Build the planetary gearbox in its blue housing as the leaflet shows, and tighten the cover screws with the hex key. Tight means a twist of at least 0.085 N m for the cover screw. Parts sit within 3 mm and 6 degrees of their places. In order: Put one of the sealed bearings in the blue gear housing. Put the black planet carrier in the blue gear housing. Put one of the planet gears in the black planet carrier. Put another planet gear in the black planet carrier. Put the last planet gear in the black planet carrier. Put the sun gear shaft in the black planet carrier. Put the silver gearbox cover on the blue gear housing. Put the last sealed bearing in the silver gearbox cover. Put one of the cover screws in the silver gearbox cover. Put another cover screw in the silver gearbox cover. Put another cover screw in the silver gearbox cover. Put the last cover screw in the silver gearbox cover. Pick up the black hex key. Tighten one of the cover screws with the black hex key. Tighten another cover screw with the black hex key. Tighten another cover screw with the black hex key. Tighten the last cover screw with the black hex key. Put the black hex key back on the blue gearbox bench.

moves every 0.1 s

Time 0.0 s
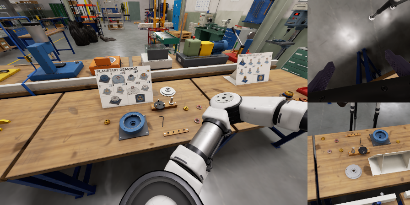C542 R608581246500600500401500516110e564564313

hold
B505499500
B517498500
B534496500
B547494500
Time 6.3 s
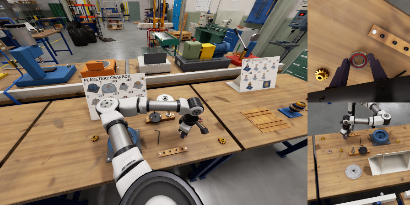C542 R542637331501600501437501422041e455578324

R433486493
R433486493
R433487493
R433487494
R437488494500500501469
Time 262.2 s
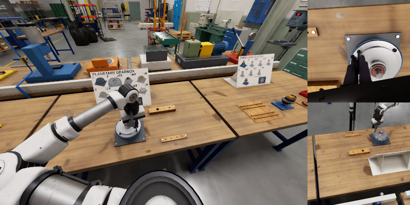C542 R475621333500600499406500466005e415573266

R500501500500514500500
R500501500501509500500
hold
hold
R500501501500493500500
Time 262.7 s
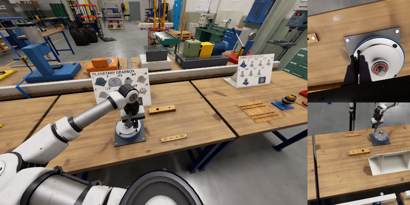C542 R475621333500600500403500475005e415573266

R500500501500487500500
R500495500500489500500
R501488502500491500500
R508484509501476500500
R516485518501456501500
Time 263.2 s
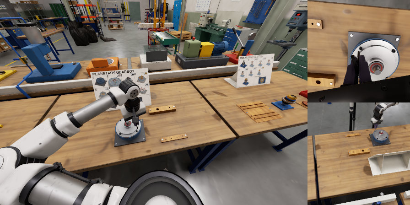C542 R477617336500600501417500444005e416570268

R522491524500445502500
R525497527500443501500
R526501527501442501500
R526503527501442502500
R526504527500442502500
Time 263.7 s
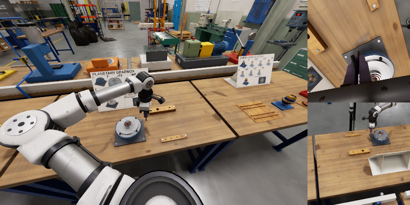C542 R490616350496600499505499400005e425558287

R526504528500442502500
R526504527499442502500
R526504527499442502500
R526504527499442501500
R525504527499442501500
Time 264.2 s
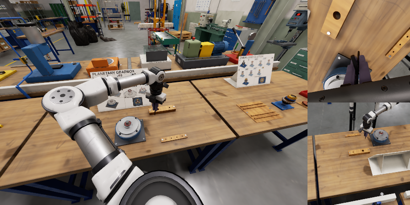C542 R503618364497600493589499454005e439552305

R525504527498442501500
R526505527498442501500
R526505527498442500500
R525504527499442500500
R525504527499442500500
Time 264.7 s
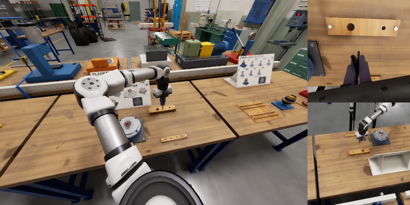C542 R516620378506599491584499554005e452550316

R526506527499442499500
R526508527499442499500
R524510526499442499500
R520515522500446499500
R515519516500454499500
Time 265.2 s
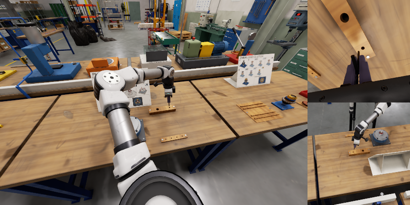C542 R528626391513599501500499600005e463549323

R509515509500472499500
R504508503
R500502500
R499500499500500500500
hold
hold
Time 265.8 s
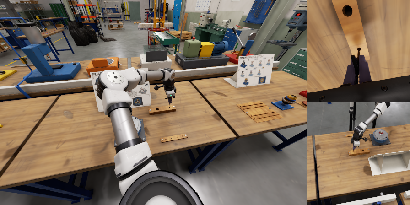C542 R530628393514599503483499599005e466549324

R499504501
R499509501
R500513501500499500500
R501514501
R502515500
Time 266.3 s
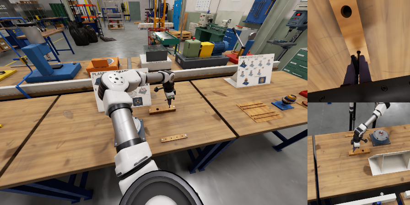C542 R530633393514599503483500598005e466551325

R502515500e499511503
R501512500
R500508500
hold
hold
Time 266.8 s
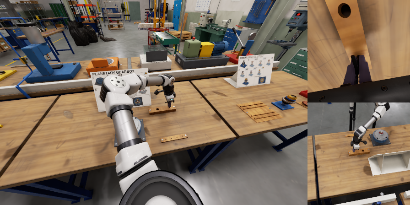C542 R530638393514599503483499598005e466555326

R500500500
hold
R500500500500500500515
hold
hold
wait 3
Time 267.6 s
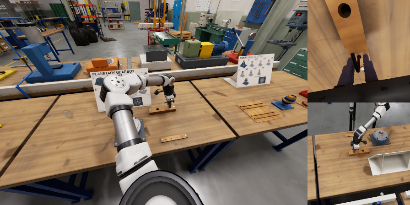C542 R530638393514599503483499598020e466555326

R499487500
R497475500
R495468499500501500503
R495470499501502502500
R497477498507510508500e500485494
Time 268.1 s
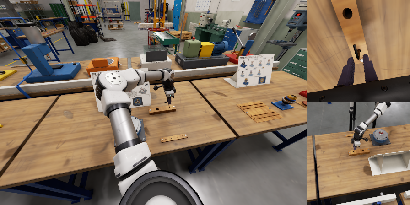C542 R528627393513599503484499599020e465549324

R500483497513519515500e499492496
R501489493516524518500e496500498
R503493491517525519500e493506499
R503497492517525519500e493512501
R503500494517525519500e495512502
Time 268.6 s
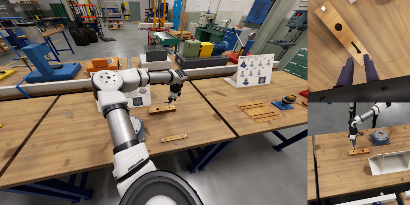C542 R529622389489595530527474593023e462549323

R503505494517525519500e496513503
R503509494517525519500e499506502
R502512495517525519500e502501502
R502513498517525519500e499508502
R501513499517524519500e499510503
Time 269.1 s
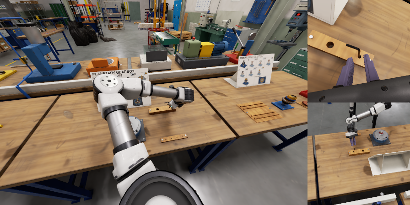C542 R530626387480575563574469560023e461553323

R501514500517524519500
R501513500517525519500
R501513500516524518500
R500508500510515511500
hold
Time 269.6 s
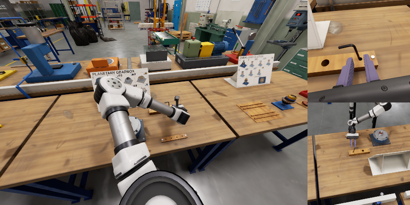C542 R531633387490550586597485520023e462555324

hold
hold
R498502503501500499500
R497505506501500498500
R496508512
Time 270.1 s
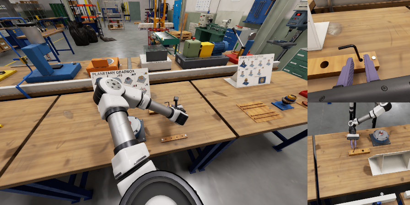C542 R530634389491549587597484519023e461556324

R497509516501500499477e500505502
R499507512e502504503
R500504505500501500500
hold
hold
